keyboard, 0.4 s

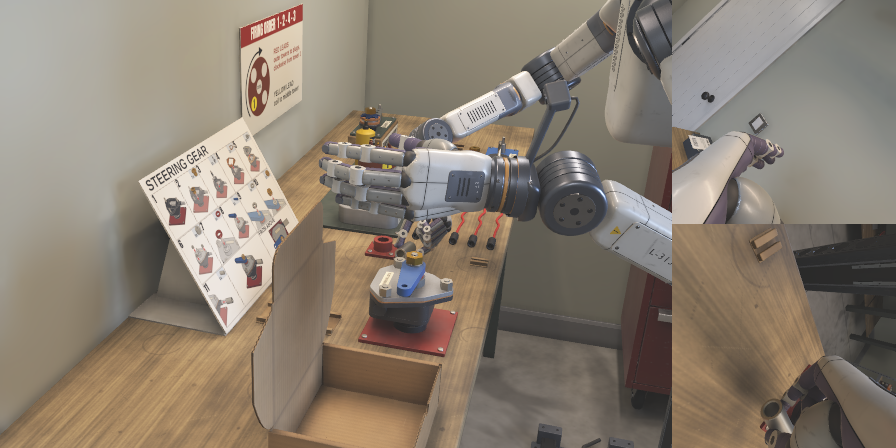R 156 647 1399, -63 66 -41, 77 48 -42, 9, tips 16 29 124, 16 62 126, 6 44 63, -10 42 56, -22 41 51. L 41 267 839, -76 -3 65, 64 9 76, 96, tips 15 12 123, 21 -106 124, 4 -106 125, -13 -107 122, -28 -104 102. Base. Camera 725, 1 39 92, 100 -2 0

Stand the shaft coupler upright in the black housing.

R> f10 s2 i10 q6 j10 x9
